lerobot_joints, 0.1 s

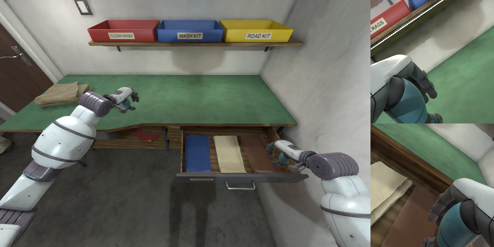R joints 3 35 23 127 39 -68 6, 506 -456 795, 8 0 -100, 100 0 8, 33, tips 21 31 153, 30 85 154, 6 85 154. L joints 46 44 -17 112 31 -53 22, 791 306 924, 41 -7 -91, -90 15 -42, 32, tips 22 -32 153, 30 -84 155, 6 -84 154. Torso joints 448. Base. Head 0 49. Camera 210 0 1402, 66 0 -75, 0 -100 0
{"right_j1.pos": 2.9, "right_j2.pos": 35.2, "right_j3.pos": 22.9, "right_j4.pos": 127.5, "right_j5.pos": 38.9, "right_j6.pos": -68.0, "right_j7.pos": 5.9, "right_grip.pos": 28, "right_thumb_x.pos": 21.3, "right_thumb_y.pos": 31.0, "right_thumb_z.pos": 153.1, "right_index_x.pos": 29.6, "right_index_y.pos": 84.7, "right_index_z.pos": 154.1, "right_middle_x.pos": 5.9, "right_middle_y.pos": 84.8, "right_middle_z.pos": 154.0, "left_j1.pos": 46.2, "left_j2.pos": 44.4, "left_j3.pos": -17.0, "left_j4.pos": 111.6, "left_j5.pos": 30.6, "left_j6.pos": -53.4, "left_j7.pos": 22.5, "left_grip.pos": 27, "left_thumb_x.pos": 21.5, "left_thumb_y.pos": -31.7, "left_thumb_z.pos": 153.0, "left_index_x.pos": 29.6, "left_index_y.pos": -83.9, "left_index_z.pos": 154.7, "left_middle_x.pos": 5.8, "left_middle_y.pos": -84.1, "left_middle_z.pos": 154.3, "t1.pos": 448.5, "forward.pos": 0.0, "left.pos": 0.0, "turn_left.pos": 0.0, "pan.pos": 0.0, "tilt.pos": 48.6}

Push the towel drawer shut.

{"right_j1.pos": 2.3, "right_j2.pos": 35.7, "right_j3.pos": 24.6, "right_j4.pos": 129.2, "right_j5.pos": 40.0, "right_j6.pos": -69.0, "right_j7.pos": 6.4, "right_grip.pos": 28, "right_thumb_x.pos": 21.6, "right_thumb_y.pos": 30.7, "right_thumb_z.pos": 153.1, "right_index_x.pos": 30.2, "right_index_y.pos": 85.2, "right_index_z.pos": 154.1, "right_middle_x.pos": 5.8, "right_middle_y.pos": 85.4, "right_middle_z.pos": 154.0, "left_j1.pos": 46.2, "left_j2.pos": 44.4, "left_j3.pos": -17.0, "left_j4.pos": 111.6, "left_j5.pos": 30.5, "left_j6.pos": -53.5, "left_j7.pos": 22.5, "left_grip.pos": 27, "left_thumb_x.pos": 21.2, "left_thumb_y.pos": -31.0, "left_thumb_z.pos": 152.9, "left_index_x.pos": 29.7, "left_index_y.pos": -84.6, "left_index_z.pos": 154.7, "left_middle_x.pos": 6.0, "left_middle_y.pos": -84.0, "left_middle_z.pos": 154.0, "t1.pos": 448.4, "forward.pos": -0.1, "left.pos": 0.0, "turn_left.pos": 0.0, "pan.pos": 0.0, "tilt.pos": 48.6}
